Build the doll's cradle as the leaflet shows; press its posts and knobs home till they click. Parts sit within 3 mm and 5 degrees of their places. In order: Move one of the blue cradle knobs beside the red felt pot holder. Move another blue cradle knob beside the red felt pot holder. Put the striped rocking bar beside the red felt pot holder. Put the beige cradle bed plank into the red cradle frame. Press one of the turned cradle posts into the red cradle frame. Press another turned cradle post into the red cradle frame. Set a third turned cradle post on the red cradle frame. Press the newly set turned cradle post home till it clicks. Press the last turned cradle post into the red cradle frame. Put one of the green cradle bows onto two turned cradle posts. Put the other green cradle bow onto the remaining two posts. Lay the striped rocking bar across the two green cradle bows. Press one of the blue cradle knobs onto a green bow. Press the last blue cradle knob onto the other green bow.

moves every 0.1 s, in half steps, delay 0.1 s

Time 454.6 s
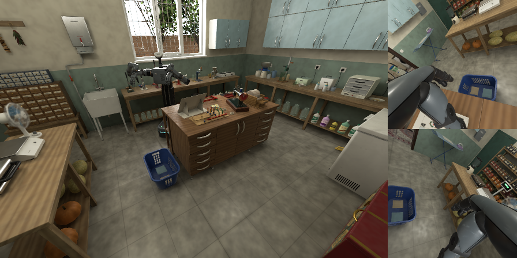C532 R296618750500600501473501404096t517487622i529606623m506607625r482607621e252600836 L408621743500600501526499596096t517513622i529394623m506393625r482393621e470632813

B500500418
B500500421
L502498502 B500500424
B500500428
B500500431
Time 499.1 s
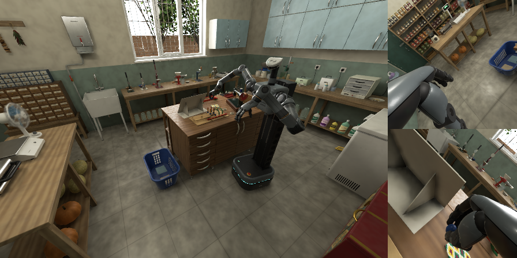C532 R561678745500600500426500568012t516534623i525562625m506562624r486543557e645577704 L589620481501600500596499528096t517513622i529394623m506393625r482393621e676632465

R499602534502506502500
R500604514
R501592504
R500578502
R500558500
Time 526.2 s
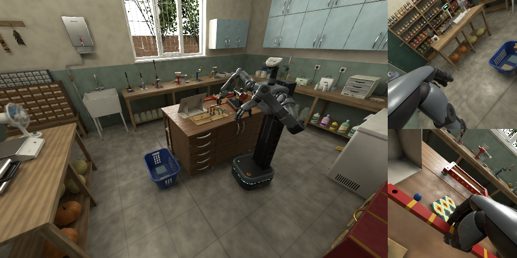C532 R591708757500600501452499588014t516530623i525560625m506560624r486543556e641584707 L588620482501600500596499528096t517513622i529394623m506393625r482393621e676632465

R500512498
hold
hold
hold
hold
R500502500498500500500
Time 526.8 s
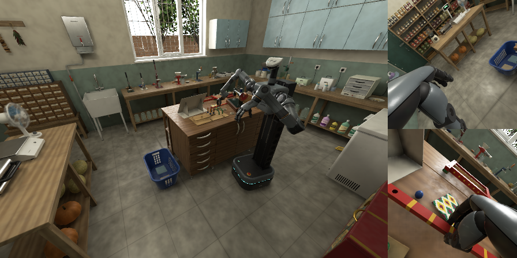C532 R591710756499600502452498588014t516530623i525560625m506560624r486543556e640587707 L588620481501600500596499528096t517513622i529394623m506393625r482393621e676632465

R500506500496500503500
R500510500496500503500
R500510502
R500510500498498500500
R500510500
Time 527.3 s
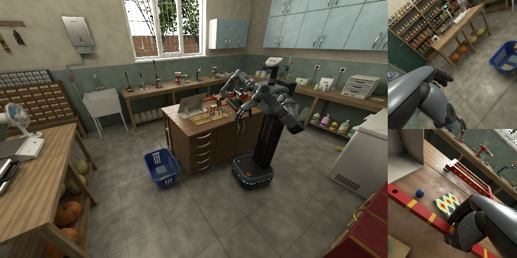C532 R590712756498600499452500588014t516530623i525560625m506560624r486543556e639588708 L588620481501600500596499528096t517513622i529394623m506393625r482393621e676632465

R500510500
R502510500
R500508500
R500508500
R500510500
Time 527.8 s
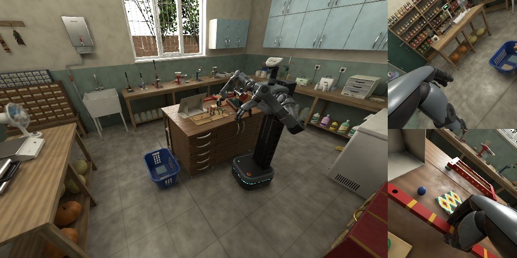C532 R590715756498600499451500587014t516530623i525560625m506560624r486543556e638590708 L588620481501600500596499528096t517513622i529394623m506393625r482393621e676632465

R500510498
R500508500
R500506500
R500506500
R500506500
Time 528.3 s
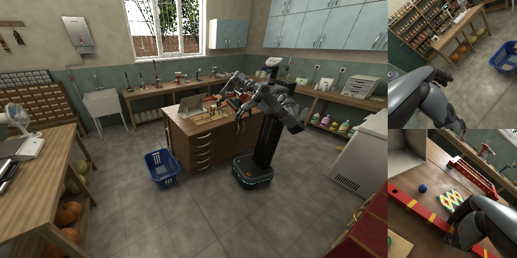C532 R590718756498600499451500587014t516530623i525560625m506560624r486543556e637592708 L588620481501600500596499528096t517513622i529394623m506393625r482393621e676632465

R500506500
R500506500
R500506500
R502506500
R500500500
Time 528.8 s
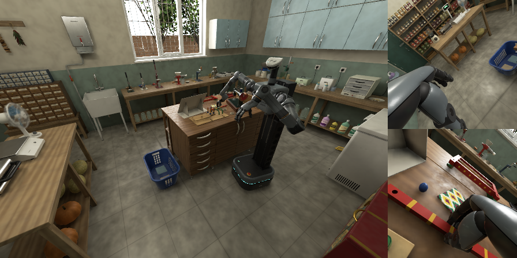C532 R590719756498600499451500587014t516529623i525560625m506560624r486543556e637594708 L588620481501600500596499528096t517513622i529394623m506393625r482393621e676632465

R500498500
R500500500
hold
hold
hold
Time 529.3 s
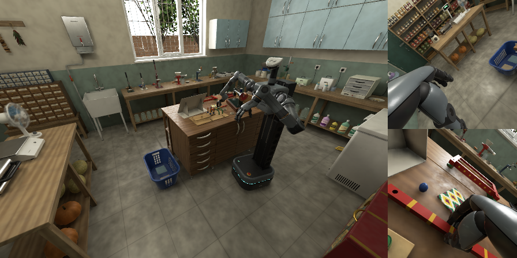C532 R590719756498600499451500587014t517530623i525560625m506560624r486543556e637594708 L588620481501600500596499528096t517513622i529394623m506393625r482393621e676632465

Rt502514496i499492498m500495498
Rt500501500i500499500m500499500
Rt500499500i500501500m500501500
Rt500499500i500501500m500501500
Rt500499500i500502500m500502500
Rt500498500i500503500m500503500
Rt500492499i501510499m500508500r500498504
Ri501510499m500509500r500497506
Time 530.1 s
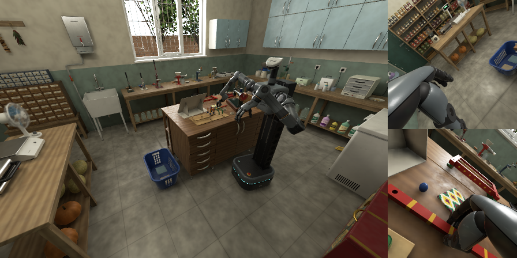C532 R590719756498600499451500587020t516526624i525563626m506563625r486543556e637594708 L588620481501600500596499528096t517513622i529394623m506393625r482393621e676632465

Rt500497500r500498507
Ri500502500r500499506
Rr500500504
Rr500500503
hold
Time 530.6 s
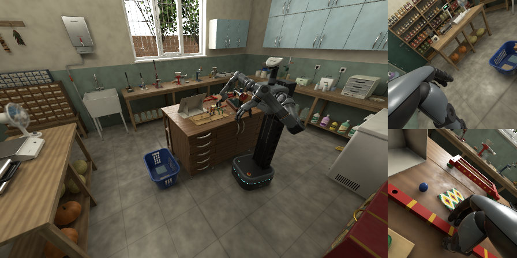C532 R590719756498600499451500587035t516521624i526572625m506572625r487540565e637594708 L588620481501600500596499528096t517513622i529394623m506393625r482393621e676632465

hold
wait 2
R500492500
R500480500
R500464500
R500450498
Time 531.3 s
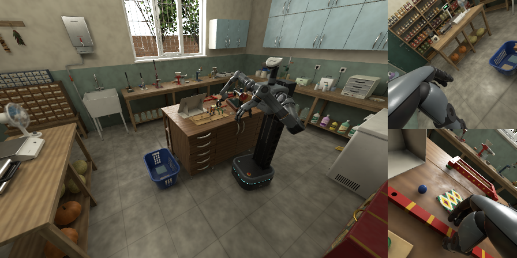C532 R590716756498600499451500587034t516521624i526572625m506572625r487540567e637592708 L588620482501600500596499528096t517513622i529394623m506393625r482393621e676632465

R500444498
R500448500
R500458500
R500468498
R500480498
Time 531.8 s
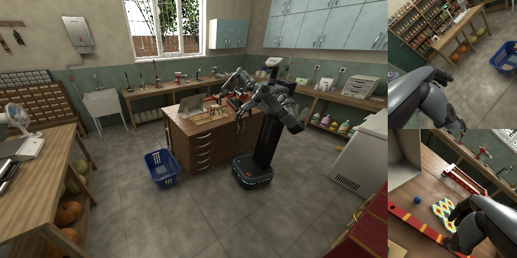C532 R590704756498600499451500587034t516521624i526572625m506572625r487540567e642582706 L588620481501600500596499528096t517513622i529394623m506393625r482393621e676632465

hold
hold
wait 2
Rt500499500i500502500m500499500
Rt500492501i501510502m500492496
Rt500480501i502522502m500476478
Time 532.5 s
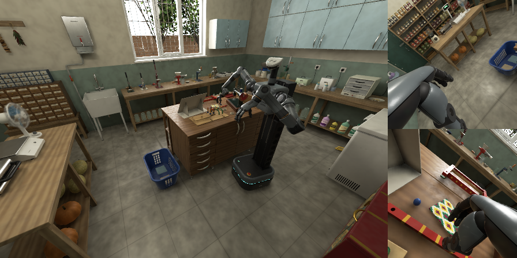C532 R590701756498600499451500587035t516521624i526573625m506572624r487540567e643580705 L588620481501600500596499528096t517513622i529394623m506393625r482393621e676632465

Rt501472499i503528499m500475463
Rt501474497i502522497m500484463
Rm500495477
Rm500498490
Rm500499494
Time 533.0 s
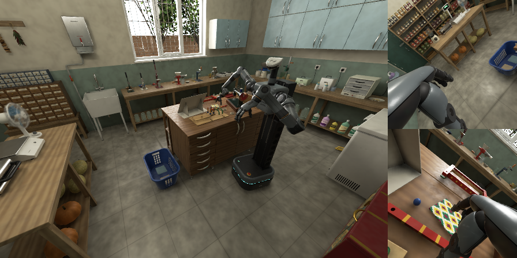C532 R590701756498600499451500587069t517488622i529603624m506544580r487540567e643580705 L588620481501600500596499528096t517513622i529394623m506393625r482393621e676632465

Rm500500495
Rm500500497
hold
R500490500t500505502i500495501
R500472500t500511502i499489501
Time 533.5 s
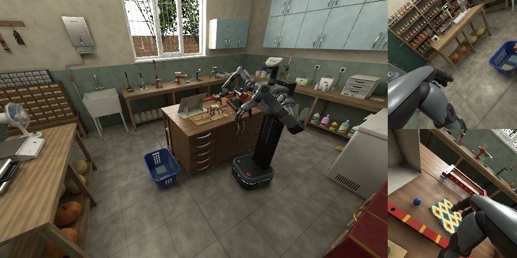C532 R590701756498600498451501587070t517487622i529603624m506544575r487540567e643580705 L588620481501600500596499528096t517513622i529394623m506393625r482393621e676632465

R497448494t500511501i499490500
R492426485t499510501i499493499
R480422468500502500500t499511500i499493499
R465432446500504500500t500512500i499490500e525460476
R450454426500504500500t500510500i499489500e514476484
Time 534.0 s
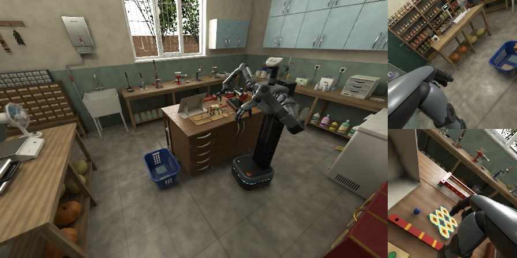C532 R587685752498600499453500588045t516504624i527587625m506544575r487540567e647570701 L589620481501600500596499528096t517513622i529394623m506393625r482393621e676632465

R439478417500504500500t500510500i499495500e501492496
R436496414500506498500t500505500i499495500m500500499r500500499
R436504414502506500500t500498500i500498500m500501500r500500501
R438508413502506500500t500501500i500497500m500501500r500500501
R438508411500506500500t500499500i500497500m500500501
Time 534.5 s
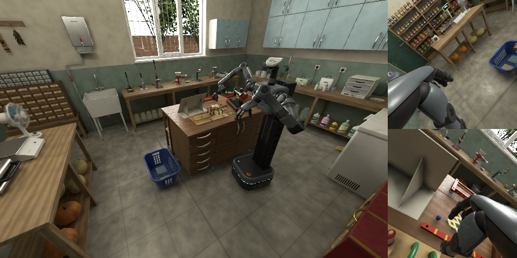C532 R572681729498600500457499590032t517512624i526578625m506544575r487540567e647569700 L588620481501600500596499528096t517513622i529394623m506393625r482393621e676632465

R436506412500506500500t501511499i499488498m500499498r500500498
R436508414500506500500t500501500i500500499m500499500r500500499
R436508414502504500500t500501500i500503500
R438508415502504500500m500500501r500500501
R436506414500506500500
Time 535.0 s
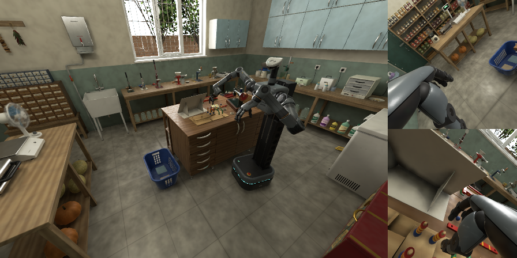C532 R555683705498600501462498592027t517516624i526575625m506543575r487540566e637583705 L588620481501600500596499528096t517513622i529394623m506393625r482393621e676632465

R436508414500506500500
R438508413502506500500
R438508413502506500500
R436512416500506502500e427568465
R438522415500504502500
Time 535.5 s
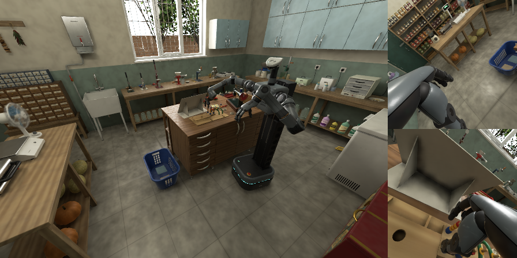C532 R538684682499600502467498594027t517516624i526576625m506544575r487540567e621605704 L588620482501600500596499528096t517513622i529394623m506393625r482393621e676632465

R446538425502504500500
R456560441502504500500
R470572460
R485574480
R495562495
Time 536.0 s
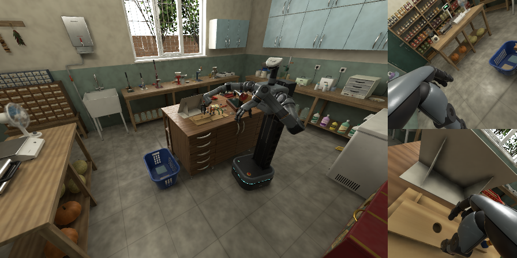C532 R526698665499600503470497595027t517516624i526576625m506544575r487540567e605621690 L588620481501600500596499528096t517513622i529394623m506393625r482393621e676632465

R500544500
R500526502
R500512500
hold
hold
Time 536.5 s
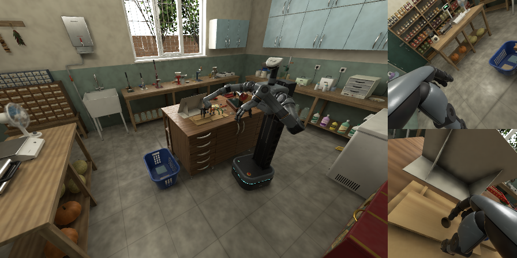C532 R526707665498600503470497595027t517516624i526576625m506544575r487540567e603626687 L588620481501600500596499528096t517513622i529394623m506393625r482393621e676632465

hold
R504514499498502500500
R508528497498502498500
R508532497
R502526500
R500516500
